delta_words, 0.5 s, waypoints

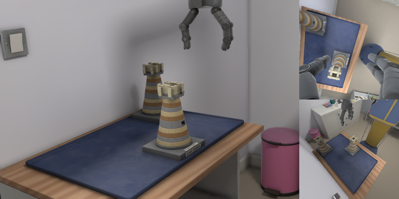R 174 182 1294, 0 100 1, 89 0 -45, 109, tips 0 -67 177, 15 65 178, -15 65 178. Base. Camera 515, -2 27 96, 100 7 0

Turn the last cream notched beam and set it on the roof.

done
